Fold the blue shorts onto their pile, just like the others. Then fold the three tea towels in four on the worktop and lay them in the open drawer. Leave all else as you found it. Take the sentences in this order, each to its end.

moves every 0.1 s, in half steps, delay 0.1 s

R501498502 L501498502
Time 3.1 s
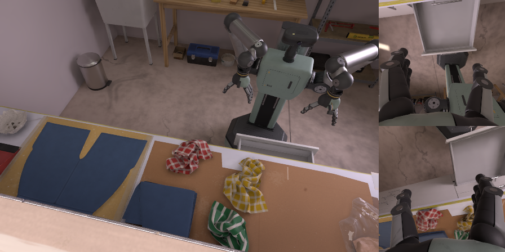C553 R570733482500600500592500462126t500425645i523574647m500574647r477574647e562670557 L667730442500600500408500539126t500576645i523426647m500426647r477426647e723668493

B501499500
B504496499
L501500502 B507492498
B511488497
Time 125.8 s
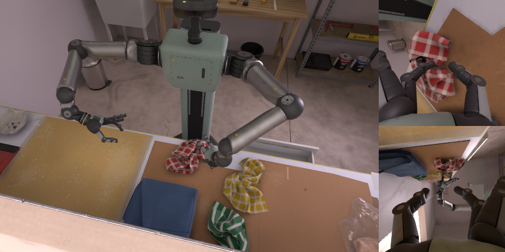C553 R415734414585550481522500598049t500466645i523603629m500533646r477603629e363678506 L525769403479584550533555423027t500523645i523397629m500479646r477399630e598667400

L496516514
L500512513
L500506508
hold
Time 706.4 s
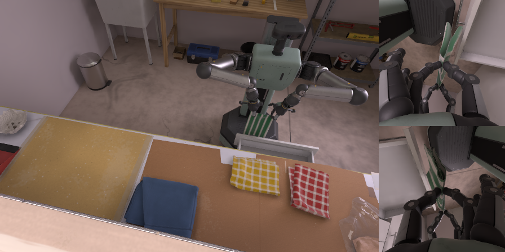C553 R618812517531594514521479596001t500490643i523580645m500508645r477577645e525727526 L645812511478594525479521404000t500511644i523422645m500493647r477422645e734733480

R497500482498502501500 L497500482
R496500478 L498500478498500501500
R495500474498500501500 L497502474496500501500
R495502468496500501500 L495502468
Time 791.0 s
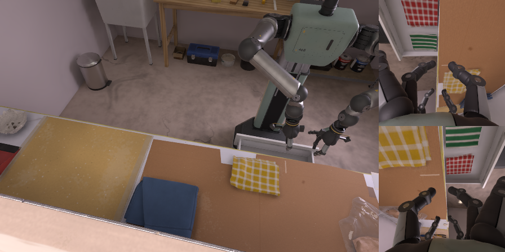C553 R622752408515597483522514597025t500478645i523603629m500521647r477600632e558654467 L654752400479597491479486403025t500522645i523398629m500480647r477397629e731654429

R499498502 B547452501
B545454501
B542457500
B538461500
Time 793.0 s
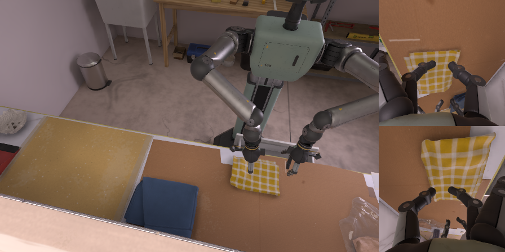C553 R576752379515597483521514597025t500478645i523603629m500521647r477600632e515654441 L622756379484595473480470407025t500522645i523398629m500480647r477397629e700654406

L540520530482498495500
L535524527482496495500e502508499
L527526521482496497500e490514495
L512530513487498498500
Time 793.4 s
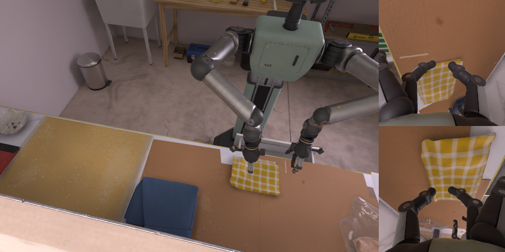C553 R576752379515597483521514597025t500478645i523603629m500521647r477600632e515654441 L631761384488591460480458411025t500522645i523398629m500480647r477397629e704656407

L504536507
L501534502498500499500
L500526500
L499514502
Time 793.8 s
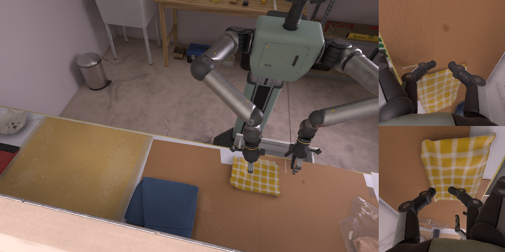C553 R576752379515597483521514597025t500478645i523603629m500521647r477600632e515654441 L633768386489588454481453414025t500522645i523398629m500480647r477397629e702661405

hold
hold
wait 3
L498498501
hold
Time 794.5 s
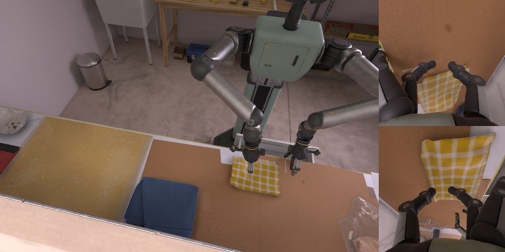C553 R576752379515597483521514597025t500478645i523603629m500521647r477600632e515654441 L633770386489588454480453414025t500522645i523397629m500480647r477397629e701663405

hold
hold
L500498500
L499498498
L498498494i500501501
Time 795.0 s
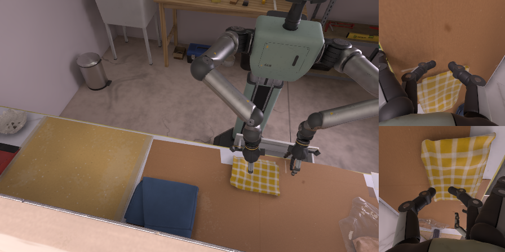C553 R576752379515597483521514597025t500478645i523603629m500521647r477600632e515654441 L633770385489588454480453414025t500522645i523397628m500480647r477397629e701663405

L498498492
L499498490
L499500488i500502502
L498500486r500502502
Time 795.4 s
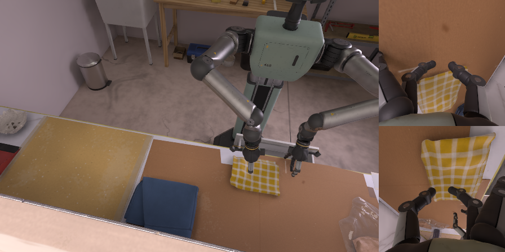C553 R576752379515597483521514597025t500478645i523603629m500521647r477600632e515654441 L633770383489589455480453414025t500522645i523395627m500480647r477395627e701663405

L498500486i500503503r500503503
L500500487i500504504
L501500489i500505505r500504504
L499500490r500505504
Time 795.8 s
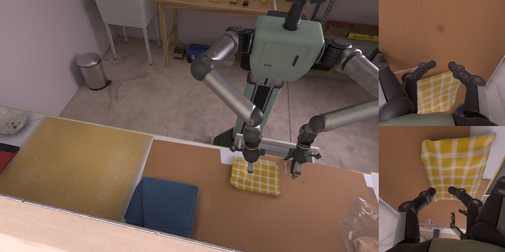C553 R576752379515597483521514597025t500478645i523603629m500521647r477600632e515654441 L632770380490589455480454413025t500522645i523396627m500480647r477395627e702663405

L499500488i500504504r500504504
L499502488i500504504
L499502488i500505504r500503503
L501502489
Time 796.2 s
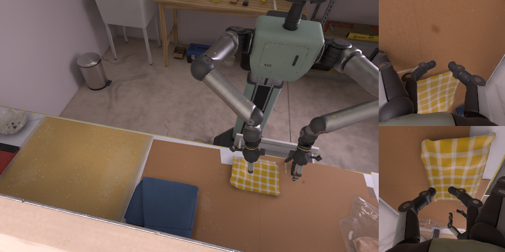C553 R576752379515597483521514597025t500478645i523603629m500521647r477600632e515654441 L632770378490589455480454413025t500522645i523397629m500480647r477396628e702663405

L501502489i500503503r500504504
L500502492r500504504
L501502496
Li500502502
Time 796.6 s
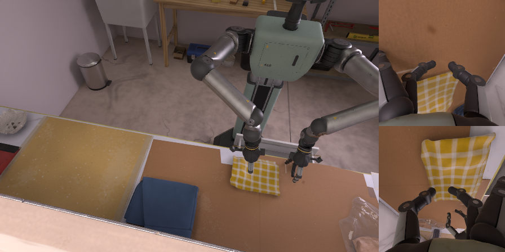C553 R576752379515597483521514597025t500478645i523603629m500521647r477600632e515654441 L632770376490589456480454413025t500522645i523397629m500480647r477398630e702663405

Li500504503r500505504
Li500504503r500505504
Li500503502r500505504
L499502498
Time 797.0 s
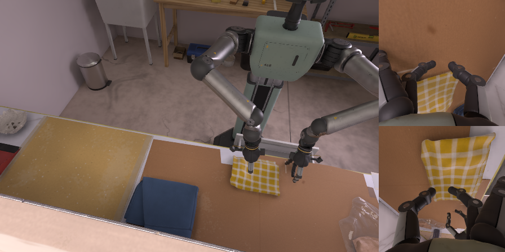C553 R576752379515597483521514597025t500478645i523603629m500521647r477600632e515654441 L632770376489589456480454413025t500522645i523399630m500480647r477401632e702663405

L499504498i500502502r500502501
L501506496i500503502r500499499
L501510496i500502502r500498498
L500510494i500501501r500501500
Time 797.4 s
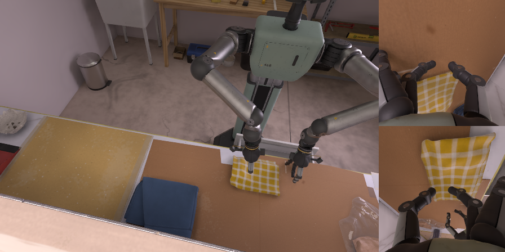C553 R576752379515597483521514597025t500478645i523603629m500521647r477600632e515654441 L632770375489589456480455413025t500522645i523399630m500480647r477401632e702663405

L500510492i500500501r500502500
L502510491r500502500
L501508489r500502500
L500506487i500501501r500501499
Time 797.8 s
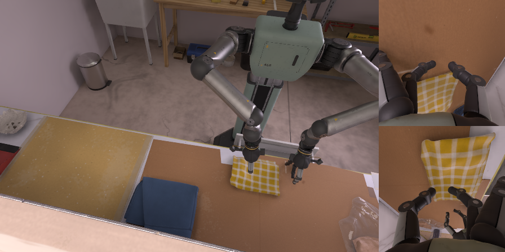C553 R576752379515597483521514597025t500478645i523603629m500521647r477600632e515654441 L632770374490590457480456412025t500522645i523397628m500480647r477399630e702663405

L500506487r500500498
L500506487r500499497
L502506485i500501501r500498496e493502496
L502506485r500498495
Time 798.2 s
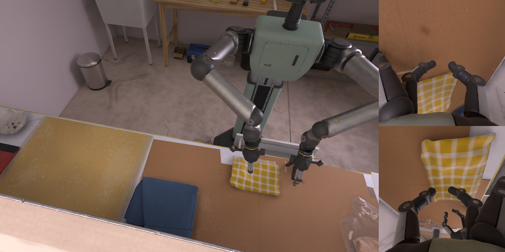C553 R576752379515597483521514597025t500478645i523603629m500521647r477600632e515654441 L631771372490590457481456412025t500522645i523394626m500480647r477396628e701663405

L502506487r500497495
L502506491i500504503r500497495
L501504496i500505505r500497494
Li500506505r500497494
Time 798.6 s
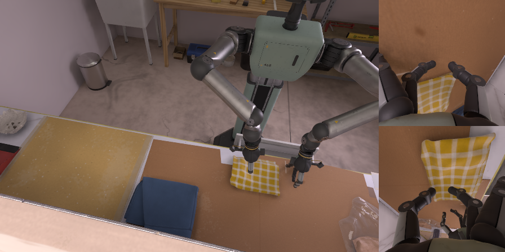C553 R576752379516597483521514597025t500478645i523603629m500521647r477600632e515654441 L632771370490590457481455413025t500522645i523393625m500480647r477393625e701663405

Li500506505r500497494
Li500507506r500497495
L500502500t500498500m500502500r500501500
L500492500t500495500i500505505m500506500r500504504
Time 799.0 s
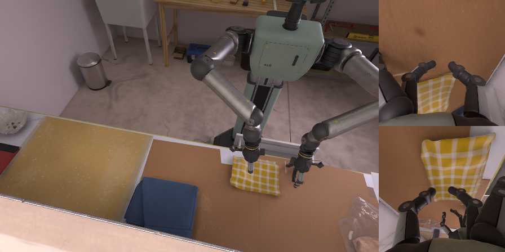C553 R576752379515597483521514597025t500478645i523603629m500521647r477600632e515654441 L632770370490589456481455413024t500522645i523394625m500480647r477392624e701662405

L501482502t500495500i500504504r500505505
L502474506t500495500m500506500
L502470508498504499500t500495500m500506500
L503476510501510496500t500495500m500506500
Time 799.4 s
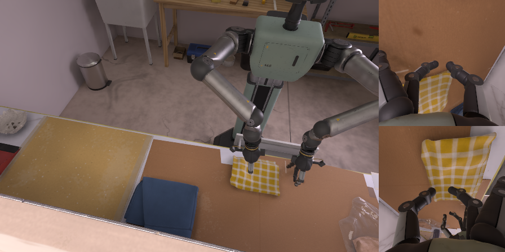C553 R576752379515597483521514597025t500478645i523603629m500521647r477600632e515654441 L632766370489588455479453414012t500517645i523398629m500487647r477400631e702660406

L503484512502518491500t500495500m500506500
L508486514501522489500t500495500m500506500
L513488517503524489500t500495500m500505500
L516488520505526488500t500495500
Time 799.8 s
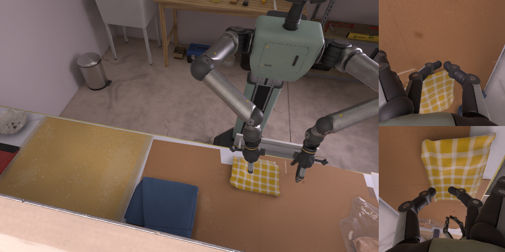C553 R576752379515597483521514597025t500478645i523603629m500521647r477600632e515654441 L633763372489590457465456417001t500512645i523398629m500493647r477400632e704657406

L519488523504528486500t500495500e524494510
L522490527502528487500t500497499m500506497e528506511
L525492528502528487500t500490495i500504503m500518491r500500499
L525494530504528486500t500495497i500506505m500510495r500507505
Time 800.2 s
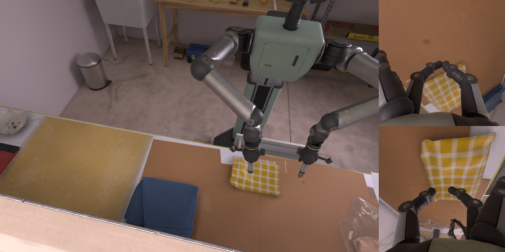C553 R576752379515597483521514597025t500478645i523603629m500521647r477600632e515654441 L639761378490592462442464427000t500508645i523399630m500495647r477401632e710656409

L525494530505526488500t500497499i500506505m500506498r500505504
L525494530505526488500t500498499i500506505m500505498r500501501
L525496530504528486500i500506504
L522496527502528487500i500506504r500496497e517504508
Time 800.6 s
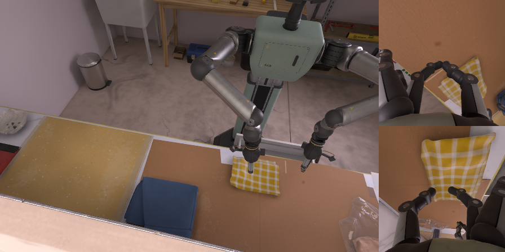C553 R576752379515597483521514597025t500478645i523603629m500521647r477600632e515654441 L644760383491594467427471438000t500509645i523405635m500495647r477407638e714654411

L521498527502528487500m500505497e519514507
L519500528503528489500i500501501e517510508
L519500530504528491500t500498498e513502509
L519500530504528491500e513500509
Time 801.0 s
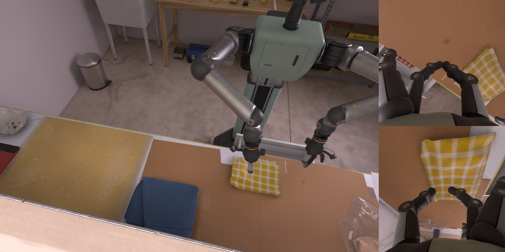C553 R576752379515597483521514597025t500478645i523603629m500521647r477600632e515654441 L649760389493595471413479455000t500509645i523409638m500495647r477405636e718655413

L519504530502530491500m500504498
R499498502 L519506530502530491500t500498499
L520508532504528491500e517514509
L519510530502528491500e522528510
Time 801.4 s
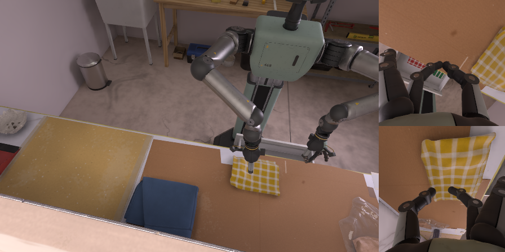C553 R576752379515597483521514597025t500478645i523603629m500521647r477600632e515654441 L653761395493596474404487476000t500510644i523409638m500495646r477405635e722656416

L517512528502530491500
L517516528502530491500
L514518527502528491500
L511518524502528491500
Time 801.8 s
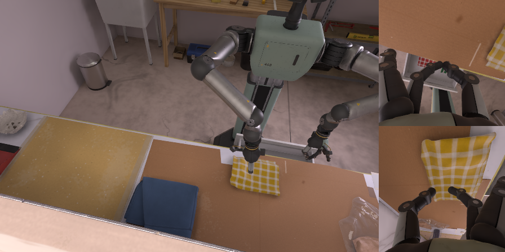C553 R576752379515597483521514597025t500478645i523603629m500521647r477600632e515654440 L657765401494597477400493498000t500510644i523409638m500495646r477405635e726660418

L509520522504526491500
L507522517502522493500e502526499
L503522512501516496500e504532501
L503530510501508498500
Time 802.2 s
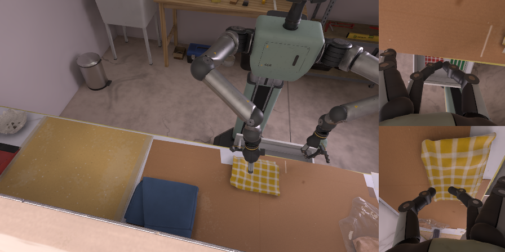C553 R576752379515597483521514597025t500478645i523603629m500521647r477600632e515654441 L659770405496598479401499516000t500510644i523409638m500495646r477405635e727663418

L500536508t500498499
L500536506
L499526504
L499514504
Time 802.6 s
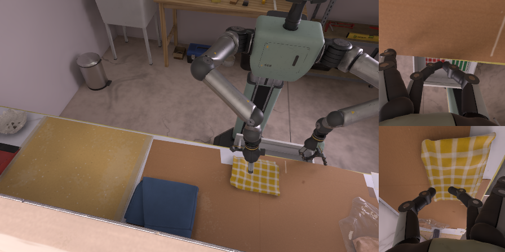C553 R576752379515597483521514597025t500478645i523603629m500521647r477600632e515654441 L659777406496598480402500518000t500510644i523409638m500495646r477405635e727669418

hold
hold
L500500500
L499500498
L497500497
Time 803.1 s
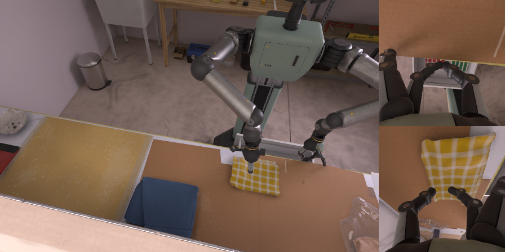C553 R576752379515597483521514597025t500478645i523603629m500521647r477600632e515654441 L659779406496598480402500518000t500510644i523409638m500495646r477405635e726670418

L496500493
L497500490
L497498488m500503498
L495498485t500490496m500515492r500499499
